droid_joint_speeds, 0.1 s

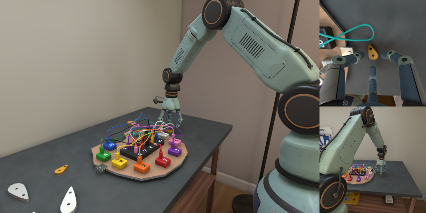R joints 22 34 94 6 42 91, 473 -197 797, 0 0 -100, -44 -90 0, 43, tips 0 -29 147, 26 15 147, -25 15 147. Torso joints 189. Base. Camera 34 569 1143, 53 -80 -27, -83 -56 3

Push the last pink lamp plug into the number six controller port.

[0.00, 0.14, 0.02, 0.02, -0.16, -0.03, 0.70, 0.000, 0.000, 0.000, 0.000, 0.000, 0.000, 0.000, 0.000, 0.000, 0.000, 0.000, 0.000, 0.00]
